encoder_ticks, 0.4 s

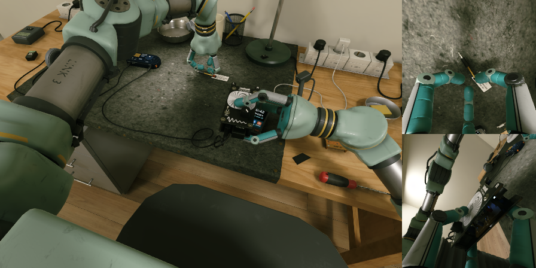R joints 44 30 -46 111 -77 50 -65, 434 56 159, -6 100 -1, 0 -1 -100, 57, tips 0 -9 145, 41 33 146, -35 32 146. L joints 96 17 -112 43 -100 84 -7, 707 219 35, 17 1 -99, 98 -12 17, 20, tips 0 20 133, 15 -8 133, -15 -9 133. Torso joints 222. Camera 97 25 488, 58 21 -79, 33 -94 0
2543,2394,1523,3306,1166,2622,1305,57,0,-9,145,41,33,146,-35,32,146,3137,2243,768,2534,914,3008,1965,20,0,20,133,15,-8,133,-15,-9,133,222

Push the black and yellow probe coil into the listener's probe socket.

2544,2394,1523,3306,1166,2622,1306,42,0,7,136,37,20,146,-37,20,147,3131,2240,769,2528,914,3004,1964,18,0,17,132,15,-9,133,-15,-9,133,222
